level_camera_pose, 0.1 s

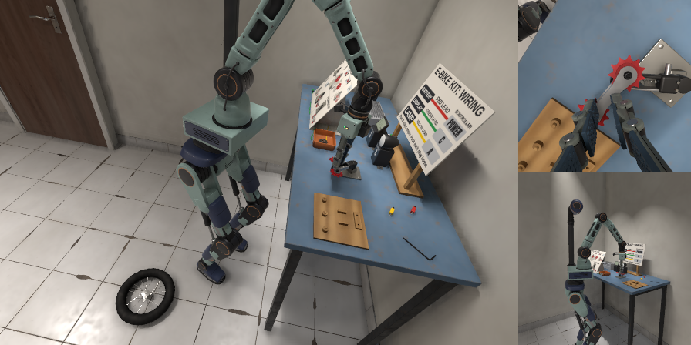R 350 550 722, 0 100 -1, 72 1 69, 20. Base. Camera 662, 7 66 75, 99 -11 0
R588637431500600499572501569020 B500500500

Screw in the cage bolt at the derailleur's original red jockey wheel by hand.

R588637434500600499529501596020
